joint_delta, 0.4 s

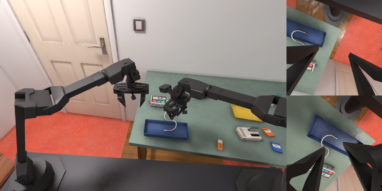R joints 50 19 83 1 76 7, 350 -120 961, 1 4 -100, -67 74 2, 40. L joints 53 25 59 2 97 55, 341 86 1038, -4 -1 -100, -3 100 -1, 66. Camera -123 5 1514, 74 5 -67, 7 -100 0

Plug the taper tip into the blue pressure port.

R499539518507436347494
